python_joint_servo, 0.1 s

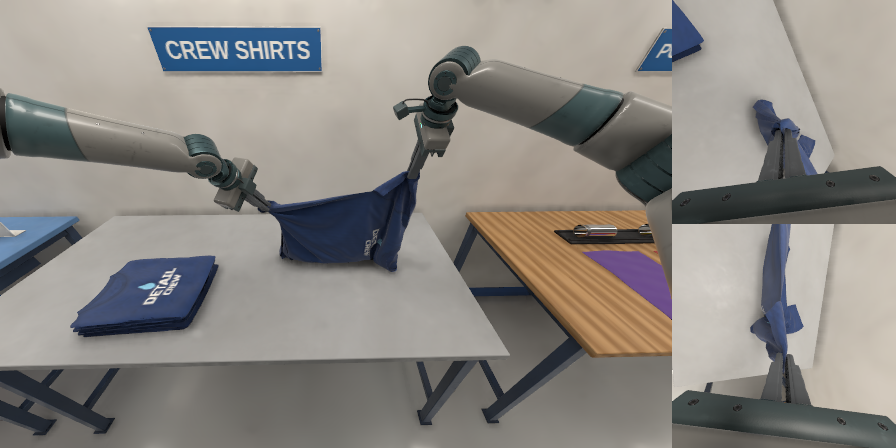R joints 109 35 -88 87 85 -89 -37, 750 -218 1225, 42 0 -91, 91 -3 42, 6. L joints -52 142 44 102 90 -34 132, 753 223 1113, 56 -23 -79, 74 -29 61, 4. Torso joints 732. Base. Head 0 35. Camera 145 0 1474, 82 0 -58, 0 -100 0
right.servo_j([1.911, 0.615, -1.528, 1.511, 1.491, -1.554, -0.642])
right.gripper.move(0.006)
left.servo_j([-0.910, 2.476, 0.762, 1.779, 1.566, -0.594, 2.310])
left.gripper.move(0.004)
torso.move(0.732)
base.move(0.000, 0.000, 0.000)
head.move(-0.001, 0.612)

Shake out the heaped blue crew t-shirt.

right.servo_j([1.886, 0.657, -1.529, 1.641, 1.505, -1.570, -0.556])
left.servo_j([-0.901, 2.458, 0.722, 1.874, 1.515, -0.605, 2.353])
left.gripper.move(0.000)
head.move(-0.001, 0.613)
